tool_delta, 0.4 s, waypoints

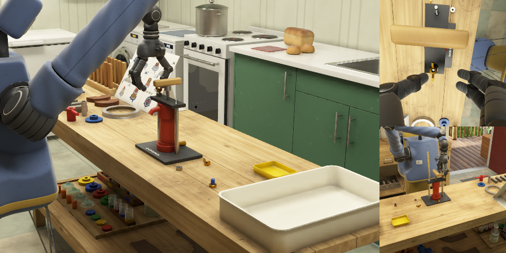R -142 493 2207, 0 100 -1, -85 -1 -53, 63, tips 0 -43 171, 15 42 173, -15 42 173. Camera 742, 0 28 96, 100 0 0

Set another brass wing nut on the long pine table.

R514476523500500500472t500511487i500482488m500482488
